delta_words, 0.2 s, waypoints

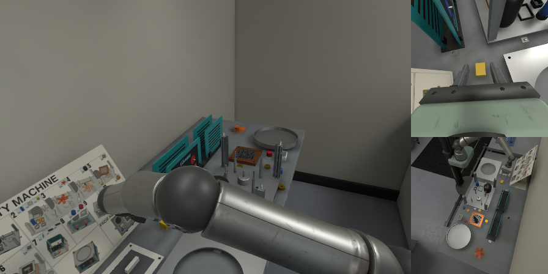R -174 597 667, 39 71 58, 83 0 -56, 49. Base. Camera 671, -2 44 90, 100 5 0

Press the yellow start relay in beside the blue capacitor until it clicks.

R down 4 away 1 tipaway 1 B500500500
